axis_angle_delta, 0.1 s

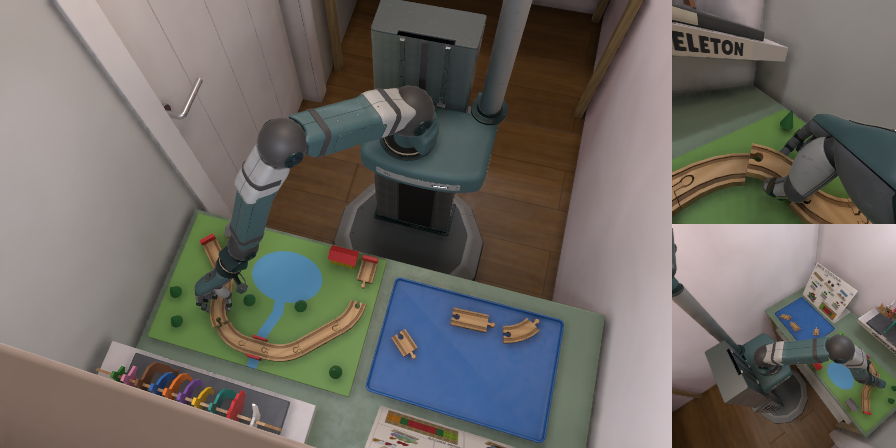R 554 -384 826, 38 14 -91, 35 -93 0, 23, tips 15 20 124, 15 72 125, 7 44 64. Base. Camera 798 168 2308, -34 -20 -92, -30 95 -9

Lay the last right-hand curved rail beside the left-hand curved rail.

position: -0.2 0.0 -0.1; rotation: 0.17 0.80 0.57 0.9; gripper: 0.8; thumb: 0.1 1.5 -0.3; index: 0.2 -1.4 -0.4; middle: 0.0 0.0 0.0
base: 0.0 0.0 0.0
